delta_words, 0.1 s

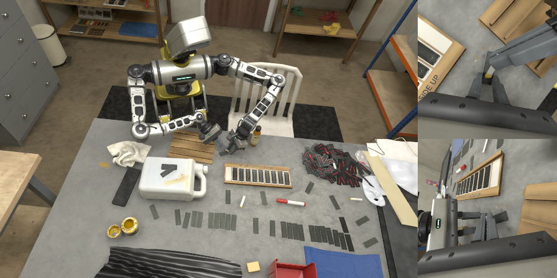R 124 1098 745, 67 57 -47, -73 63 -27, 1. L 166 1133 753, -32 94 -12, -34 0 94, 23. Base. Camera 1848, 4 81 59, 100 -4 0

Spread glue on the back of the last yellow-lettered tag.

R left 16 down 3 near 7 tipleft 1 close 1 L right 1 down 1 tipaway 0 close 9 B500500500
